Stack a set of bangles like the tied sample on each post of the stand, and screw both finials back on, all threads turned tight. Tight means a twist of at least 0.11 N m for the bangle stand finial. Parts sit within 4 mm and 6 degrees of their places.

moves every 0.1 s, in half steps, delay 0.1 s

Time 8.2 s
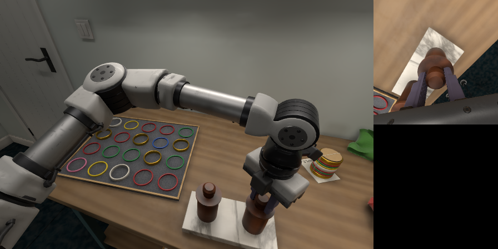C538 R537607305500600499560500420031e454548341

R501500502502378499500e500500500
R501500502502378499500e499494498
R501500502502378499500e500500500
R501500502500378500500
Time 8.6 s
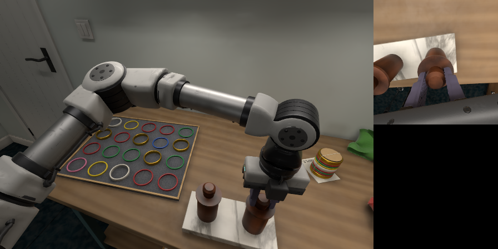C538 R537607305500600500600500492031e454547341

R501500502500378500500e498488496
R501500502502386499500
R501500502502424499500
hold
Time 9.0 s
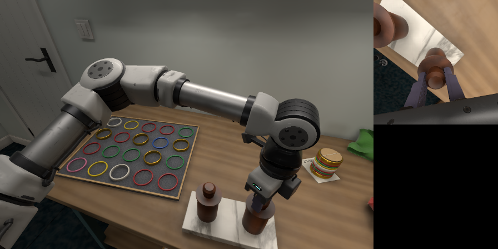C538 R537607305500600500573501569031e454544340

hold
hold
R501500502502500499510
hold
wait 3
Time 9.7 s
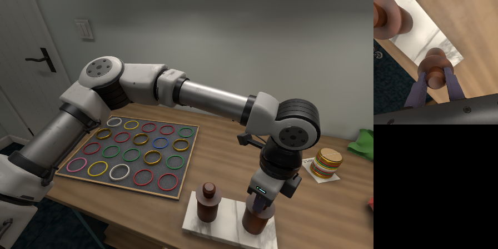C538 R537607305500600500571500571034e454544340

hold
R500500500500528500500
R500500500500574500500
R500500500500610500500
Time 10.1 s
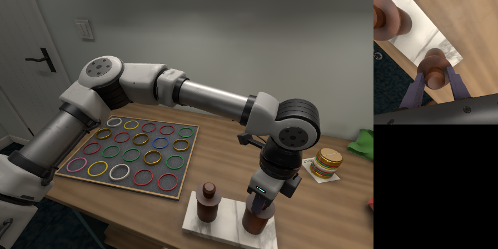C538 R537607305500600500579500561041e454545340

R500500500500624500500
R500500500501626502500
R500500500501628502500
R500500500501628502500
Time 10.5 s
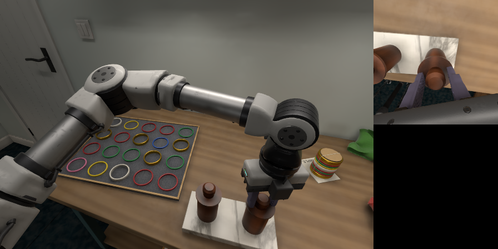C538 R537607305500600500600500492041e454549341

R500500500500626500500
R500500500500626500500e503532507
R500500500500628500500
R500502500501628502500
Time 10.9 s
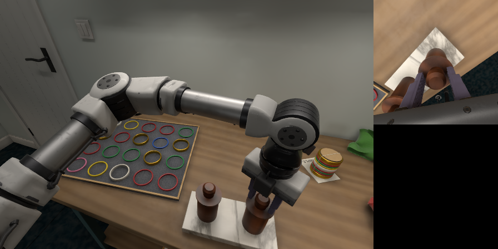C538 R537607305500600500558500418041e455555343

R500500500501626502500
R499500498501626502500
R500500500498626501500
R500500500498628501500
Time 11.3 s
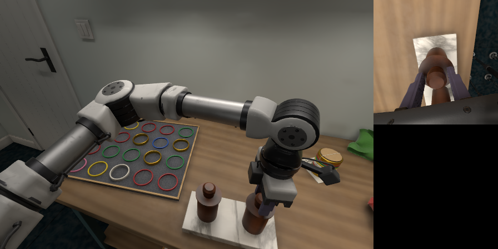C538 R537607305500600501474500404041e456559343

R500500500500628500500
R500500500500628500500
R499502498501626502500
R500500500501626502500
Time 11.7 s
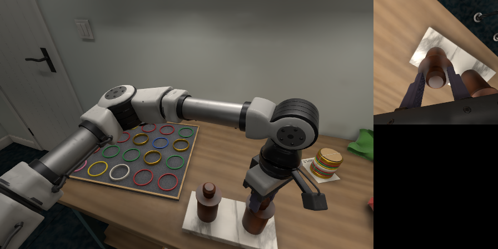C538 R537607305500600500409500459041e457562344

R500500500500626500500e497488499
R501500502500600500481
R498500501500554500500
hold
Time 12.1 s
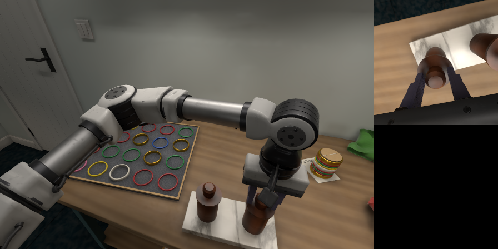C538 R537607306500600500410500543041e457562344

R500500500
hold
hold
R500500500500474500500
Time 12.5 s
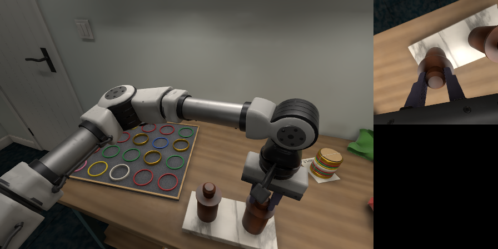C538 R537607305500600500411500546031e457562344

R500500500500426500500
R500500500500388500500
R500500500500374500500
R500500500500372500500
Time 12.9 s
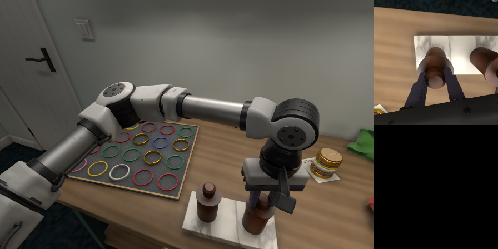C538 R537607305500600500401500483031e456559343

R500500500500372500500
R501500502500372500500
R501500502501372497500
R503500501501372497500
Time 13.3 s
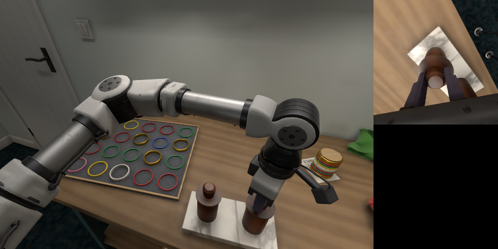C538 R537607305499600500442499419031e455555343

R503500501500372500500
R503500501502372499500e497478495
R503500501502372499500
R503500501501372497500
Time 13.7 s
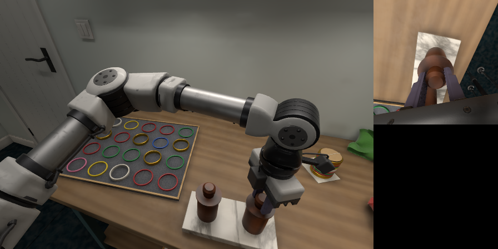C538 R537607305499600500537500407031e455550341

R502500504502372499500e497480495
R502500504502372499500e500500500
R502500504502370499500
R502500504502370499500e500502500
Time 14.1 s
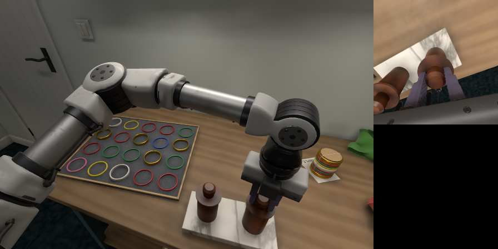C538 R537607305500600500591500459031e454548341

R502500504502372499500e500502500
R502500504502372499500
R502500504502372499500
R501500502502398499510
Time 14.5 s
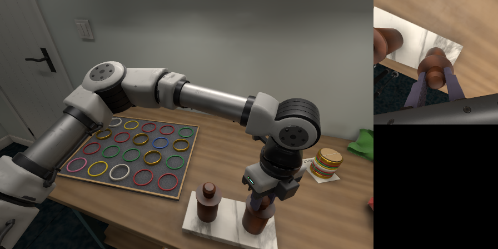C538 R537607305499600500589501545031e454547340

R501500502502446499500
R499500503502484499500
hold
hold
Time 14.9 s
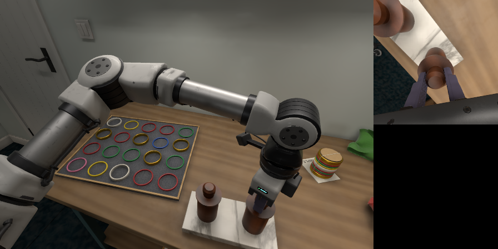C538 R537607305500600500568500574037e454543339

hold
R502498499500500500500
hold
R500500500
hold
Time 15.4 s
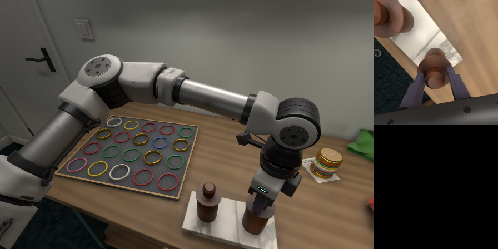C538 R537607305500600500568500573041e454543339

hold
R500500500500546500500
R500500500500594500500
R500500500500620500500
R500500500500622500500e505534511
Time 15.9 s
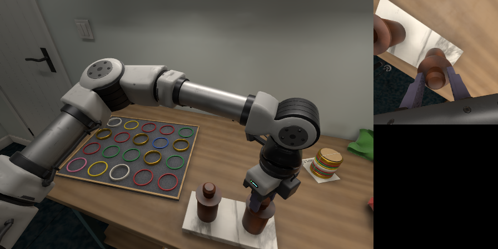C538 R537607305500600500591500541041e454545340

R500500500501622502500
R500502500501622502500
R500502500500622500500
R500500500500622500500
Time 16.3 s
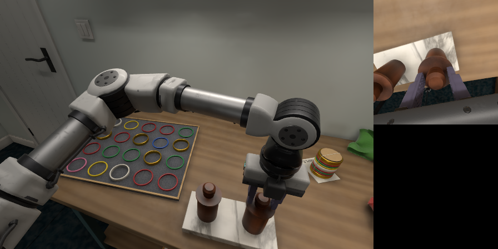C538 R537607305500600500586500449041e455553342

R500500500500620500500
R500500500500620500500
R500502500501622502500
R500500500501622502500
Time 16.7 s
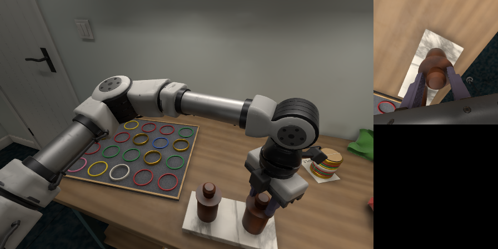C538 R537607305500600500530500405041e455556343

R500500500500622500500
R500500500500622500500e504528505
R500500500500622500500
R500500500501622502500
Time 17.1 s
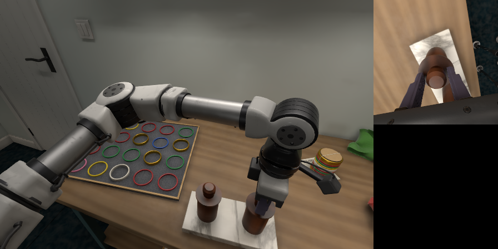C538 R537607305500600500440500420041e456561344

R500500500501620502500
R500500500500620500500
R500500500500622500500
R500500500501622502500e497488499
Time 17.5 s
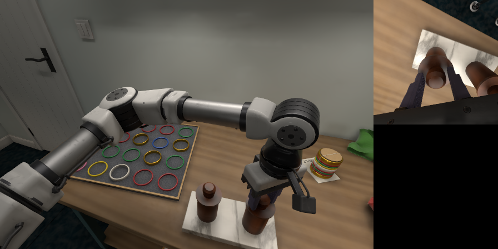C538 R537607305500600500402500481041e457563344

R500500500501622502500
R500500500501614502481
R500500500498574501500
R500500500500532500500
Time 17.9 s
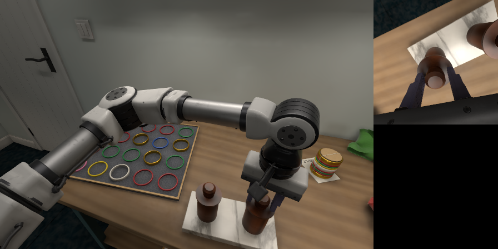C538 R537607305500600500418500558041e457563344

R500500500500506500500
hold
hold
R500500500500492500500
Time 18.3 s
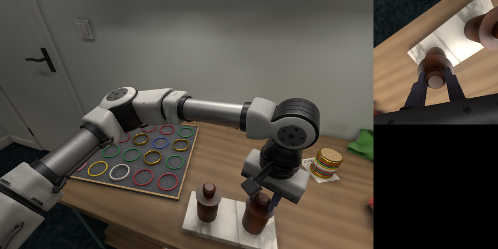C538 R537607305500600500422500563031e457563344

R500500500500452500500
R500500500500410500500
R500500500500384500500
R500500500500378500500
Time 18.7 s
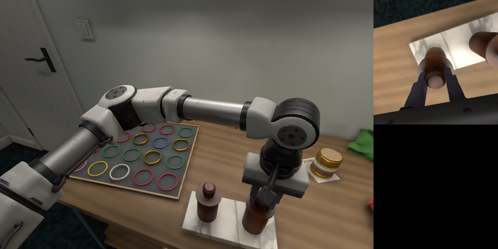C538 R537607305500600500404500527031e457562344

R500500500500378500500
R500500500499378498500
R500500500499378498500
R502500499500378500500
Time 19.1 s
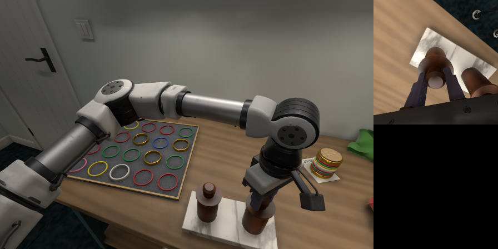C538 R537607305500600500416500445031e456558343

R503500501502380499500
R503500501502380499500
R503500501501378497500
R503500501501378497500
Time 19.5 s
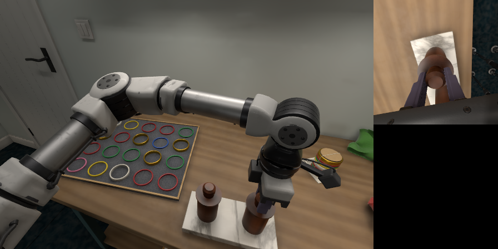C538 R537607305499600500484499401031e455554342

R503500501502378499500
R504500503502378499500
R504500503502378499500
R502500504502378499500e499496498
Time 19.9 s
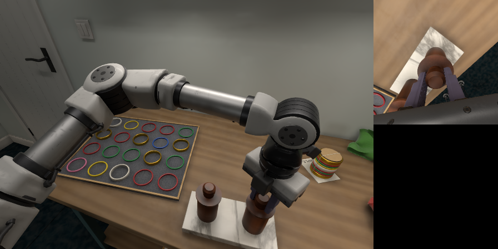C538 R537607305500600499564500423031e454548341

R502500504502378499500e501504502
R502500504502378499500e500500500
R502500504502378499500e501504502
R502500504502378499500
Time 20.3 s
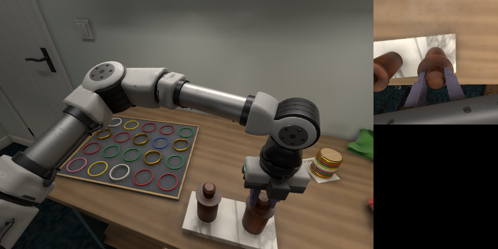C538 R537607305500600500600500496031e454547341

R502500504500378500500
R502500504502386499510
R500500504502426499500
R499500503500468500500
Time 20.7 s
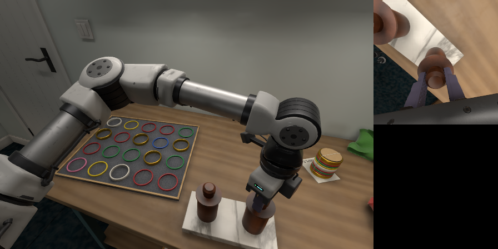C538 R537607305500600500572500569031e454544340

hold
hold
hold
hold
hold
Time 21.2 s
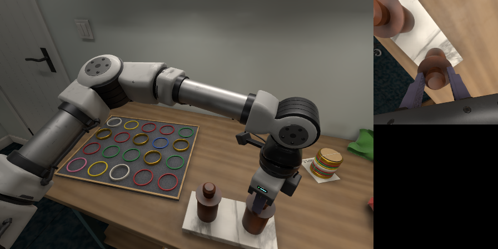C538 R537607305500600500568500574041e454543339

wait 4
R502500499500548500500e503518505
R502500499500594500500
R499500498500620500500
R500500500500620500500
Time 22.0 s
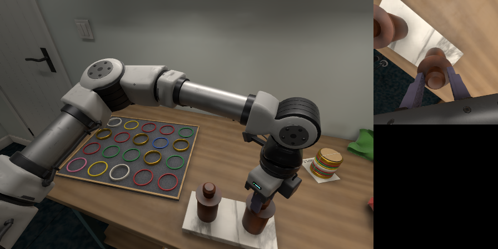C538 R537607305500600500587500550041e454546340

R498500501500622500500
R500500500500622500500
R500500500500622500500
R500500500500622500500
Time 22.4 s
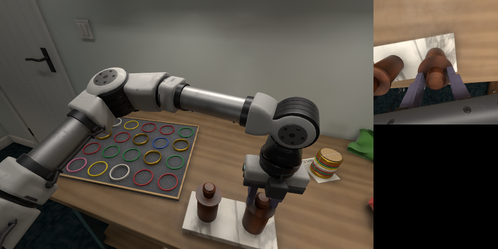C538 R537607305500600500595500469041e455551342

R500502500503622501500
R500500500500622500500e506526504
R500500500500620500500
R500500500500620500500
